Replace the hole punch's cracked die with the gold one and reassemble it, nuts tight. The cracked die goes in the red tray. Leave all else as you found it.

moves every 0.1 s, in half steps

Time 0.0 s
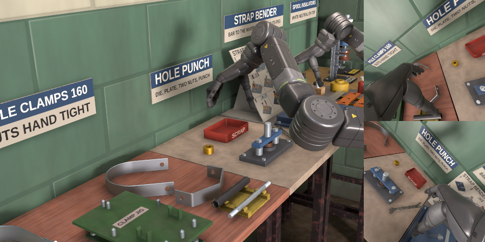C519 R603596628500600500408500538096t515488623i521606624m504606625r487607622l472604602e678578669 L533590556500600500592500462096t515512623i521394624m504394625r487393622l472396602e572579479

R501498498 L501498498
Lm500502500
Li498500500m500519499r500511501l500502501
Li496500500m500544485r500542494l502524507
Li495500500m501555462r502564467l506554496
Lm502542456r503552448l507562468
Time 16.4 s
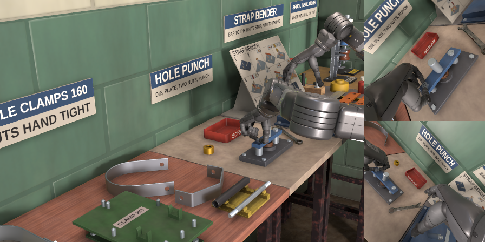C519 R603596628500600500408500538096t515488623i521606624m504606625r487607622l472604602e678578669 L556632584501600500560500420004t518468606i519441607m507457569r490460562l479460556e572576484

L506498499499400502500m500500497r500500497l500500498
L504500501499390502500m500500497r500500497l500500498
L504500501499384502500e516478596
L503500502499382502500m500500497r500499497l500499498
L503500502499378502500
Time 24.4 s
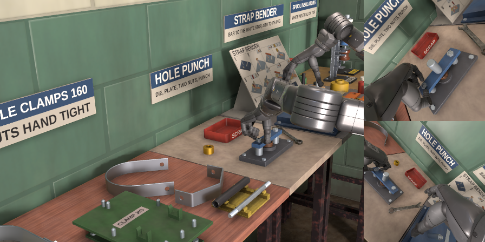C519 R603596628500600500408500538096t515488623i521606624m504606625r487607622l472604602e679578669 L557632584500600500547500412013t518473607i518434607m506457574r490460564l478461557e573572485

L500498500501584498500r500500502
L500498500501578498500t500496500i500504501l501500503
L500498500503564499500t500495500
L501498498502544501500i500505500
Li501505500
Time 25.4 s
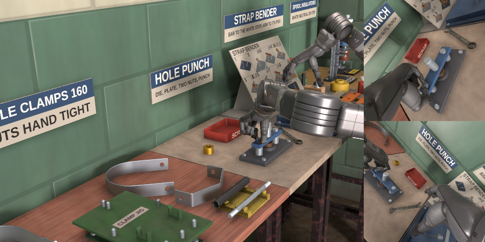C519 R603596628500600500408500538096t515488623i521606624m504606625r487607622l472604602e678578669 L557632584500600500540500408004t518468606i518440607m506456571r490460563l479461557e572575483

L504496498500416500500m500500497r500500497l501499498e505478525
L504498498500410500500t501490496i502511495m500500497r500500497l501499498
L504498498500400500500m500500497r500500497l501499498
L504498498500386500500e515474591
L504498501499382502500m500500497r500499497l500500498
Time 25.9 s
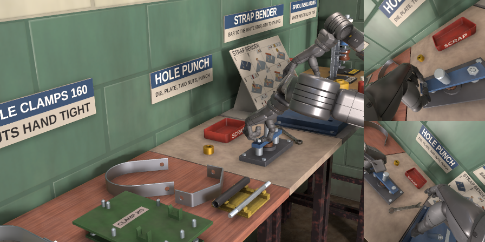C519 R603596628500600500408500538096t515488623i521606624m504606625r487607622l472604602e678578669 L557632583500600501596500471004t518468606i518441608m506456567r490460559l479459554e574568495

L504498501499380502500e527486613
L504498501498378499500m500500497l500500498
L503498502498392499500t501494497i501506497m500500499l500500499
L503498502498422499500t500499500i500501500m500500501r500500501l500500501
L502498501500476500500t501501500i500499500m500500502
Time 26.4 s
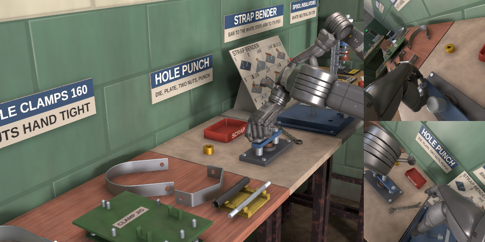C519 R603596628500600500408500538096t515488623i521606624m504606625r487607622l472604602e678578669 L558632583499600500587500550004t517467607i518440608m506456564r491459558l479459552e580569518

L498498499498544499500t501502500i500499499e491488466
L498498496498596499500t501503500i500498499
L499498494500616500500t500504501i500497500e473488402
L501500496501620498500t499505500i499495500m500500503r500500502l500500502
L498498499501622498500t499504499m500500505r500500504l500501504e476518394
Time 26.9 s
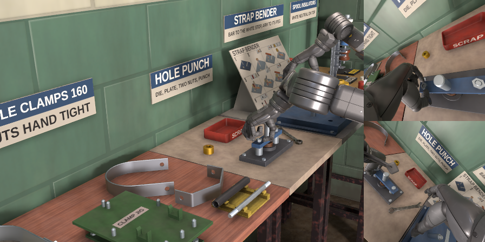C519 R603596628500600500408500538096t515488623i521606624m504606625r487607622l472604602e678578669 L557632584500600500598500481011t517472607i518436608m506456566r491459559l478459554e576567501

L500498500500616500500t500501499m500500506
L500496500502606501500i500499500m500500505r499500504l501501503e491516430
L500498500500596500500t500498500l501501502
L500496500503590499500m500500502l500500502
L500498500501586498500t500499500r500500502l500500501
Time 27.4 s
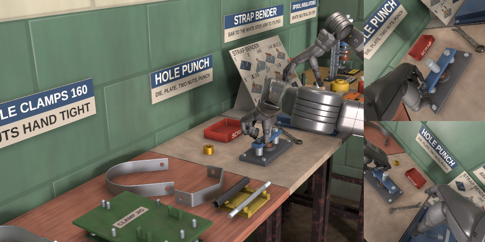C519 R603596628500600500408500538096t515488623i521606624m504606625r487607622l472604602e678578669 L557632584500600499546499411013t517473606i517434608m506456573r490460564l479461559e573573484

L498498499503582499500t500498500i500502500
L500498500502570501500t500495500i500505500
L501500498502552501500
L501498498500530500500i501505500
L501498498500508500500t500502500i500501500
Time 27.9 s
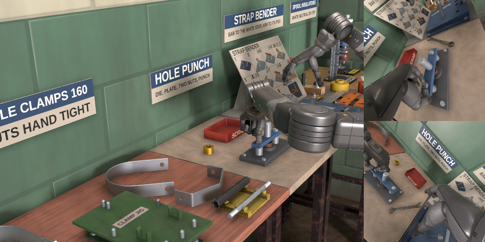C519 R603596628500600500408500538096t515488623i521606624m504606625r487607622l472604602e678578669 L557632584500600500495500400006t517469607i518439608m506456574r490460566l479461559e571584484

L501498498500472500500t501499498i501503498m500500499r500500499l500500499e504472493
L502498497500440500500t501495496i501506496m500500497r500500497l500500497
L501496496500422500500t501491495i501508495l501500497
L502496497500418500500t501492497m500500497r500500497
L504496498500416500500t501490497i502510496m500500497r500500497l501499498e507466522
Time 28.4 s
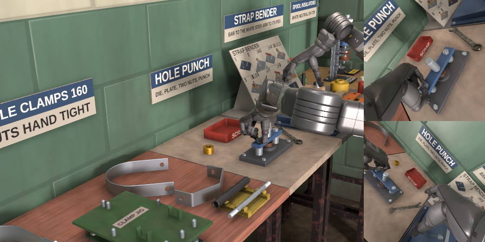C519 R603596628500600500408500538096t515488623i521606624m504606625r487607622l472604602e678578669 L557632584501600500541500409005t518468605i518440607m506456571r490460563l479461557e573573484

L504496498499412502500m500500497l501499498
L504498498499402502500t501490496i502511495m500500497r500500497l500500498
L504498498499392502500m500500497l500500498
L506498499500384500500m500500497r500499497l500500498
L504498501500380500500e525484609
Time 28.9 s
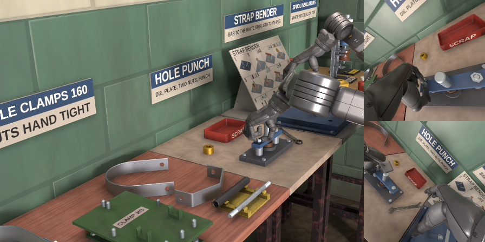C519 R603596628500600500408500538096t515488623i521606624m504606625r487607622l472604602e678578669 L557632583500600501599500483004t518468606i518440608m507456566r490459558l479460553e575567498

L504498501499378502500m500500497r500499498l500499498
L503498502497384501500t501492496i502508496m500500498
R501500498 L503500502498412499500t501497499i501503499m500500501r500500501l500500501
L502498501498442499500t501501500i500499500
L501498498498470499500t501502500
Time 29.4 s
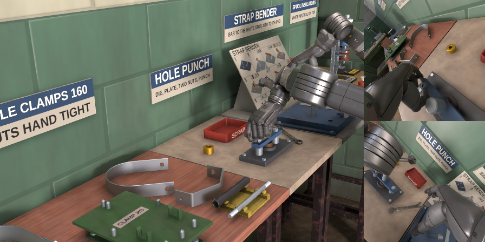C519 R603596628500600500408500538096t515488623i521606624m504606625r487607622l472604602e678578669 L558632584499600500583500556005t517468607i518440608m507456565r490459558l478460553e581569519

Lt501503500i499498499
L502498497t500503500i499497499
Lt500504500i499496500
Li500496500m500500501
Lt500501500i500497500m500500504r500500502l501501502
